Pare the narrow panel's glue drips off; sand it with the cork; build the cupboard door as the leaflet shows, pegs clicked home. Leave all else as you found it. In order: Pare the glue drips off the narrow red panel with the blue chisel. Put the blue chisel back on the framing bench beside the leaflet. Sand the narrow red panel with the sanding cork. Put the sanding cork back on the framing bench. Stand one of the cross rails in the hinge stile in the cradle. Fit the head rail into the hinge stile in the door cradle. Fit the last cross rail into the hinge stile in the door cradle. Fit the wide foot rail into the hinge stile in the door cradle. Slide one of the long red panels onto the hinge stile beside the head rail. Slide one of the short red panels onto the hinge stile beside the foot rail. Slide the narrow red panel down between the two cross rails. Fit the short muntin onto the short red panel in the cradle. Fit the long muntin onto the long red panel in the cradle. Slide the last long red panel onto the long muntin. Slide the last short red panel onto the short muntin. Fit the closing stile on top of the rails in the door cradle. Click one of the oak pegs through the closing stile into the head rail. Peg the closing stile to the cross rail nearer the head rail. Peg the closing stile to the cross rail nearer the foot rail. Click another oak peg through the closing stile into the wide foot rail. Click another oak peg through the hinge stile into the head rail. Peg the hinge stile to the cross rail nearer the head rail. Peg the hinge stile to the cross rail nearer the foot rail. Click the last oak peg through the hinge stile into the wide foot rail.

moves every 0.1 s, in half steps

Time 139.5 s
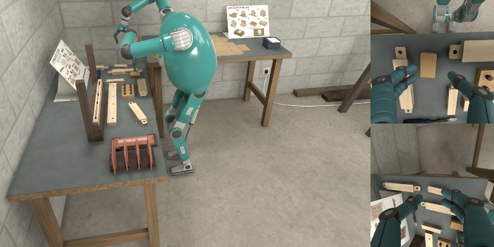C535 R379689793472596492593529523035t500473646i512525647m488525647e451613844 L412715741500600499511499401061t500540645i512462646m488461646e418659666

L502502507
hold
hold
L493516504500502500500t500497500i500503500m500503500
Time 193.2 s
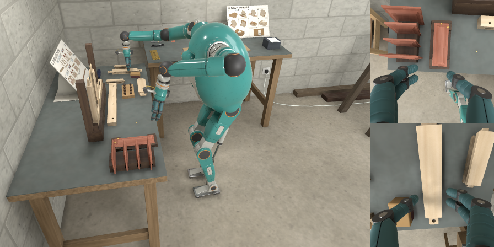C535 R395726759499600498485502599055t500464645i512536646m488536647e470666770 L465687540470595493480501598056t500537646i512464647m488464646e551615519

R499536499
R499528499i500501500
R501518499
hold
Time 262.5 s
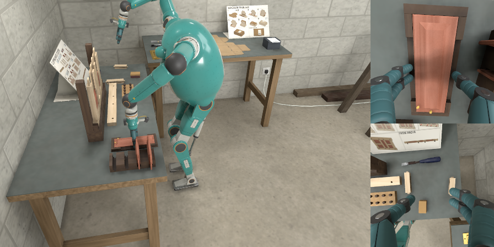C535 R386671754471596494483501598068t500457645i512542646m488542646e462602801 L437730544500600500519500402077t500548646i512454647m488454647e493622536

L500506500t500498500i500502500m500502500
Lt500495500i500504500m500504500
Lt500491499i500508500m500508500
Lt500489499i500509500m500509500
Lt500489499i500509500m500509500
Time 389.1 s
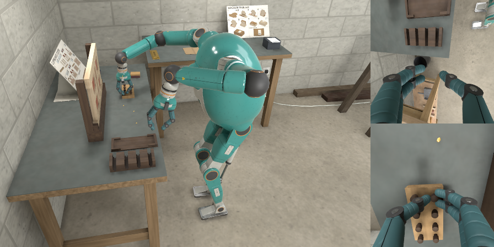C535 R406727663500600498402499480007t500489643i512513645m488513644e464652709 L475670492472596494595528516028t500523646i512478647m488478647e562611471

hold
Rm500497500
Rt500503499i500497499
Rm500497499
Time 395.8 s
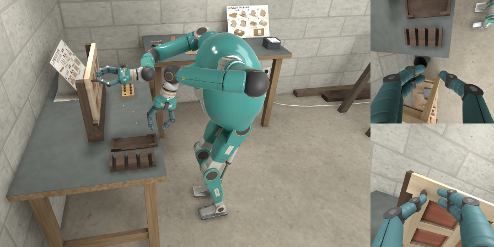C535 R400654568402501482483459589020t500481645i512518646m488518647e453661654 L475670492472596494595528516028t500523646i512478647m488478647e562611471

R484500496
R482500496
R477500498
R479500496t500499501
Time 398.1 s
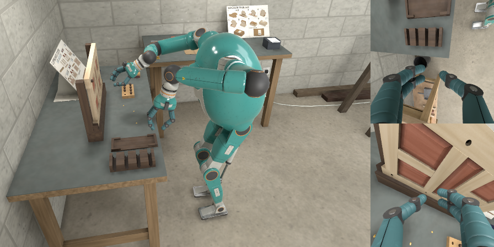C535 R408677604418554485455454577021t500480646i512518646m488519646e457661689 L475670492472596494595528516028t500523646i512478647m488478647e562611471

R509556589516494457500
R507556588513494457500
R509556589513494457500e528480566
R509556589513492457500
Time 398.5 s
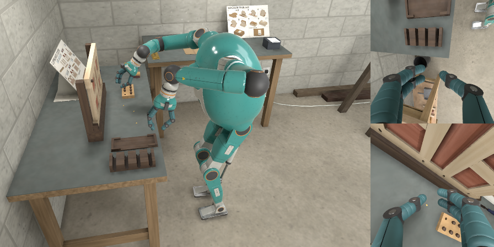C535 R411692627443581490436464568021t500480646i512518646m488519646e463658704 L475670492472596494595528516028t500523646i512478647m488478647e562611471

R509556589512492459500
R509556589511492457500
R509556589511492457500
R509556589511492457500
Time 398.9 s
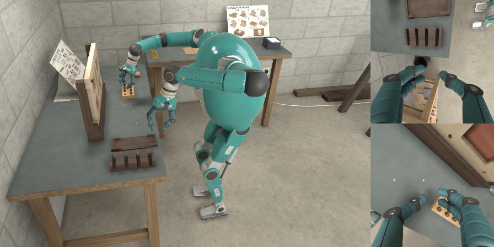C535 R413705646471596494423480561021t500480646i512518646m488519646e469656714 L475670492472596494595528516028t500523646i512478647m488478647e562611471

R508552580509492462500
R507546573508492466500
R505534555505494474500
R505524535504496482500
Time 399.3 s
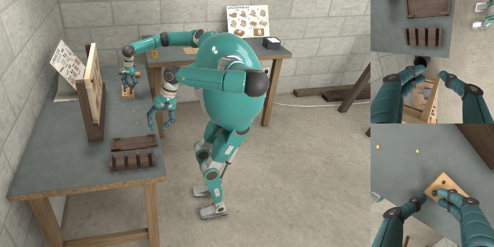C535 R415715662496600499417498555021t500480646i512518646m488519646e470656716 L475670492472596494595528516028t500523646i512478647m488478647e562611471

R502512518
hold
R500500500
hold
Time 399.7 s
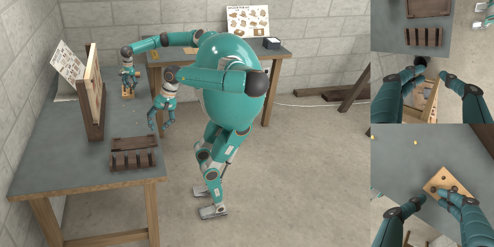C535 R416717664500600500416500555021t500480646i512518646m488519646e470656716 L475670492472596494595528516028t500523646i512478647m488478647e562611471

hold
hold
R499512499499500499500
R499526499496502499500
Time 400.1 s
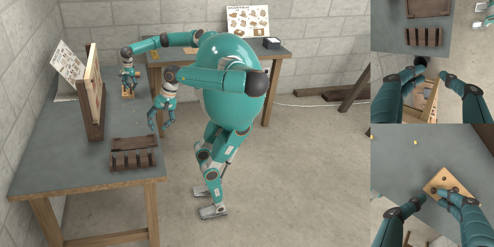C535 R416719664501600499416501555021t500480646i512518646m488519646e470657715 L475670492472596494595528516028t500523646i512478647m488478647e562611471

R501532499
R501532499
R501530499
R500524500
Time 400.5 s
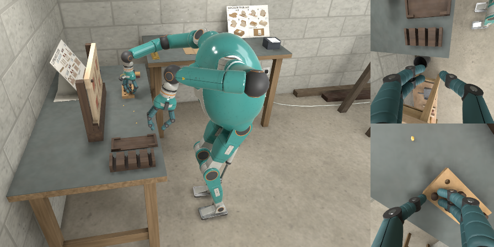C535 R416726664501600498417502555021t500480646i512518646m488519646e471660715 L475670492472596494595528516028t500523646i512478647m488478647e562611471

R499514501
hold
hold
Rt500505500i500497500m500496500
Ri500496500
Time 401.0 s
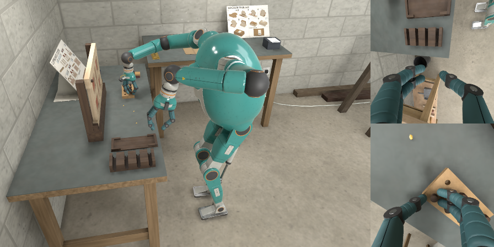C535 R416727664501600498417502555018t500482646i512517646m488517646e471661715 L475670492472596494595528516028t500523646i512478647m488478647e562611471

Rt500505500i500496500m500495500
Rt500506500i500496500m500495500
Rt500506500i500496500m500495500
Rt500506500i500496500m500495500
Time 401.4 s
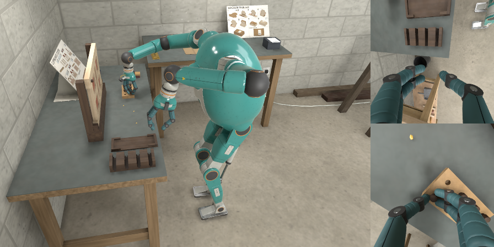C535 R416727664501600498417502555008t500487646i512512647m488512647e471661715 L475670492472596494595528516028t500523646i512478647m488478647e562611471

Rt500501500i500495500m500499500
Rt500503498i500499499m500498499
Rt500506497i500497498m500496498
Rt500510496i500496498m500493498
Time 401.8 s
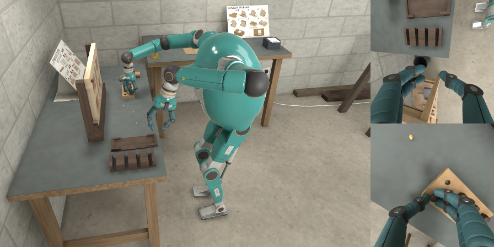C535 R416727664501600498417502555006t500488645i512511646m488511647e471661715 L475670492472596494595528516028t500523646i512478647m488478647e562611471

Ri500494498m500493497
hold
hold
hold
hold
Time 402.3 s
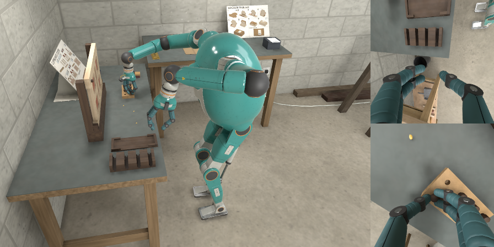C535 R416727664501600498417502555004t500490645i512511646m488511646e471661715 L475670492472596494595528516028t500523646i512478647m488478647e562611471

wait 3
R500498500
R500484500503498500500
R500464497504498501500
R497444492503500506500e494468506
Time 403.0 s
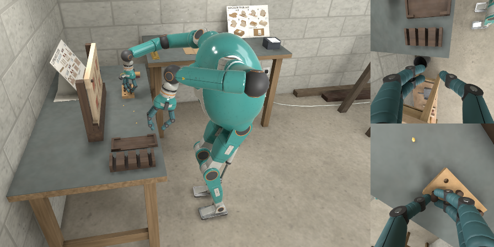C535 R416721664500600500416500555004t500490645i512511646m488511646e471660715 L475670492472596494595528516028t500523646i512478647m488478647e562611471

R496430485499502513500
R490430468493506527500
R484436451491508538500
R481434439487510545500
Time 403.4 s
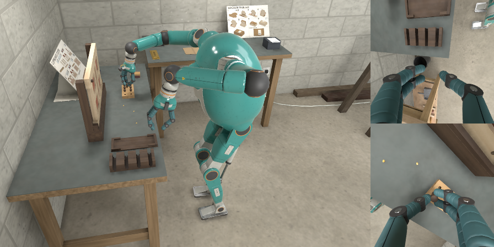C535 R412706655477597495421484559004t500490645i512511646m488511646e471654718 L475670492472596494595528516028t500523646i512478647m488478647e562611471

R479432435485510550500
R479434435485510550500
R481436437484510548500
R479434435484508548500
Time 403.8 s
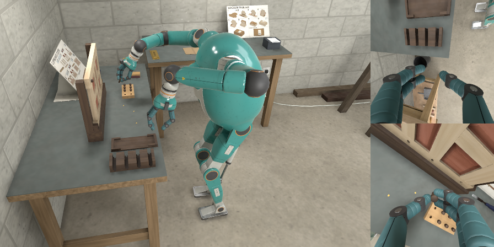C535 R407690641443581488436465568004t500490645i512511646m488511646e471654717 L475670492472596494595528516028t500523646i512478647m488478647e562611471

R478434437482508550500
R479434435481506548500
R481436437481506548500t500507497i500493497e482524466
R478436437481506548500
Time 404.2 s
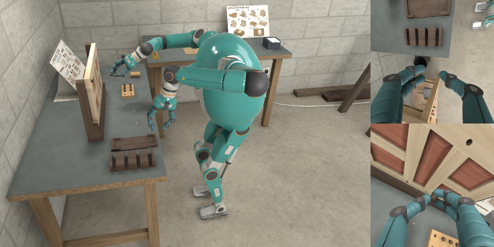C535 R402675627417553482455455577004t500490645i512511646m488511646e467659710 L475670492472596494595528516028t500523646i512478647m488478647e562611471

R478436437480504547500
R478438437480502547500
R479438438480502547500e485534449
R482446447482502541500e487526454
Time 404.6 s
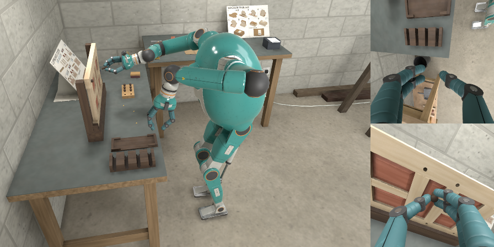C535 R397660613404519479473456585004t500490645i512511646m488511646e463666699 L475670492472596494595528516028t500523646i512478647m488478647e562611471

R484454454485500536500e489522459
R488468466489500526500e494516469
R493480479493500516500
R496488490497500509500
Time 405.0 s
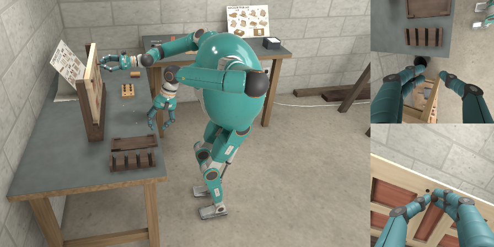C535 R395653607402501479480458589004t500490645i512511646m488511646e461670692 L475670492472596494595528516028t500523646i512478647m488478647e562611471

R500498497499500504500
hold
hold
R496504493
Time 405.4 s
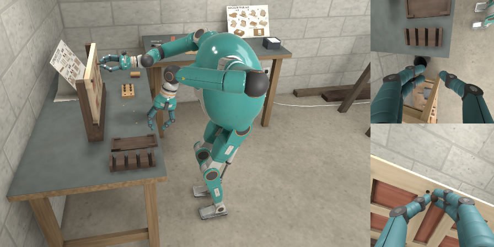C535 R395653607402500479481458589004t500490645i512511646m488511646e461670692 L475670492472596494595528516028t500523646i512478647m488478647e562611471

R493508485
R494510480500502503500
R494508483
R490508490
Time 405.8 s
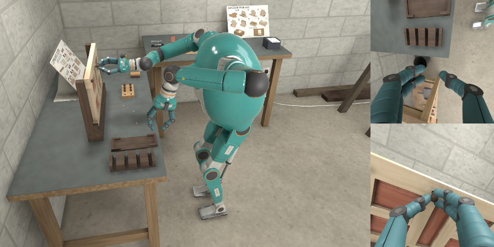C535 R393655603402499480482458589004t500490645i512511646m488511646e461672688 L475670492472596494595528516028t500523646i512478647m488478647e562611471

R489506497
R489506500
R489504500
R492502500
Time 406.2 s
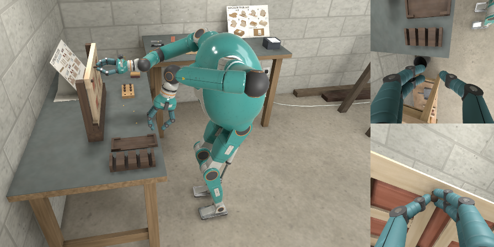C535 R390656603402499480482458589004t500490645i512511646m488511646e461672687 L475670492472596494595528516028t500523646i512478647m488478647e562611471

R494502500
R493500499
R493498499
R494500497
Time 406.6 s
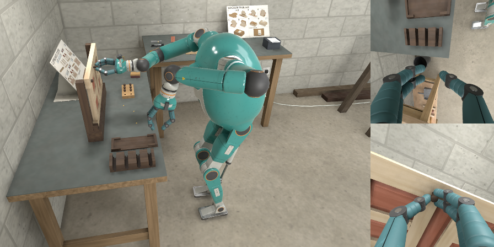C535 R389656603402499480482458589004t500490645i512511646m488510646e460672687 L475670492472596494595528516028t500523646i512478647m488478647e562611471

hold
R500500500
Re497492503
hold
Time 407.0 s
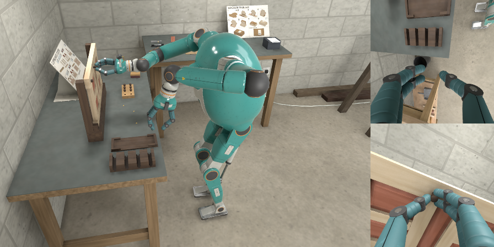C535 R389656603402499480482458589004t500490645i512511646m488510646e460672687 L475670492472596494595528516028t500523646i512478647m488478647e562611471

hold
R497500500t500505498i500495498m500496498
R494500500t500502499i500498499m500498499
Rt500499500i500501500m500501500
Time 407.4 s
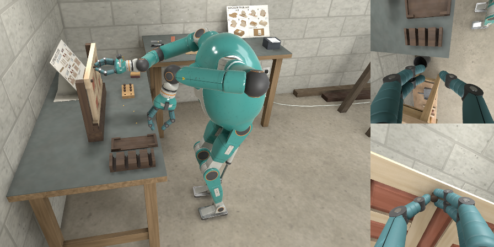C535 R389656603402499480482458589005t500489645i512511646m488511646e460671687 L475670492472596494595528516028t500523646i512478647m488478647e562611471

Rt500498500i500502500m500502500
R504500501t500497500i500504500m500504500
R514500503t500496500i500505500m500505500
R523500505t500494500i500507500m500507500
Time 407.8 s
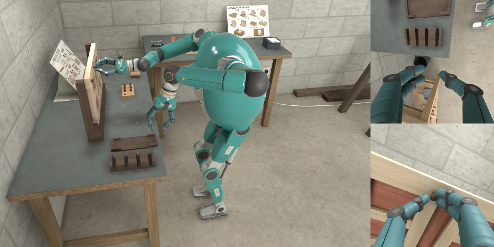C535 R391656603402499480482458589013t500485645i512515646m488515646e460672687 L475670492472596494595528516028t500523646i512478647m488478647e562611471

R524500507t500495500i500504501m500504501
R514496514
R505492521
R498490523e502486524
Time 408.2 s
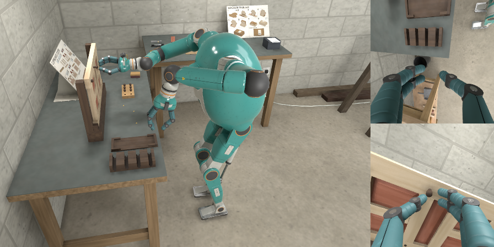C535 R393655607402499480482458589021t500481645i512519647m488518647e462672690 L475670492472596494595528516028t500523646i512478647m488478647e562611471

R495490520
R490492510
R486498503
R483500497
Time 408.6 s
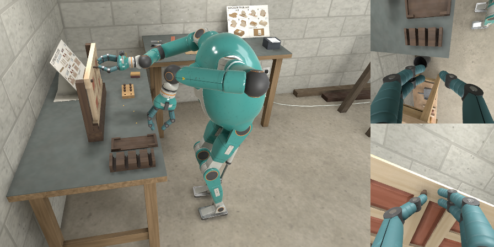C535 R391654608402499480482458589020t500481645i512519647m488518647e462670693 L475670492472596494595528516028t500523646i512478647m488478647e562611471

R482500496
R479500496t500499501
R480500497t500498501
R477498498
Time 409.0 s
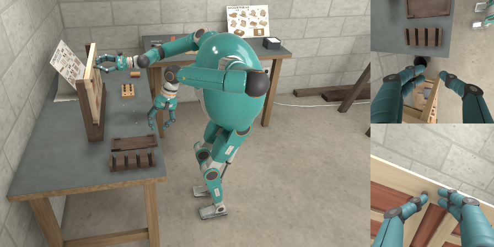C535 R389654608402499479481458589019t500483644i512519647m488518647e461670692 L475670492472596494594529516028t500523646i512478647m488478647e562611471

R473498496t500496502
hold
R482498502t500494503
hold
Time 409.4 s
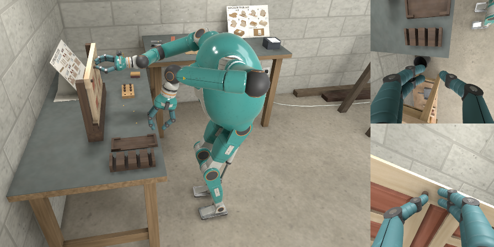C535 R388654607402500479481458589018t500483644i512519647m488518647e461670691 L475670492472596494594529516028t500523646i512478647m488478647e562611471

Rt500493503
R484498502t500493503
R499498504t500492504e499496501
R517500508e503498508
R537510516498502493500t500494502e510504518
